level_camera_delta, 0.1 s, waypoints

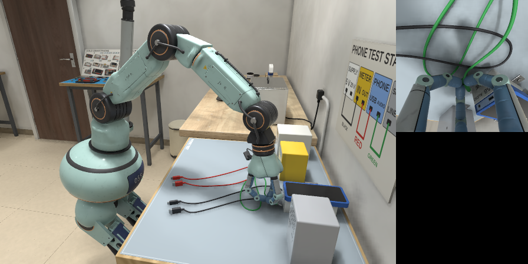R 192 473 622, 13 98 -12, 98 -14 -13, 5, tips 0 -9 131, 11 6 133, -10 2 132. Base. Camera 489, -1 38 93, 100 2 0

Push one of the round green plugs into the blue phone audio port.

R500488500499500500495t500501499i493496495m506500497 B500500500
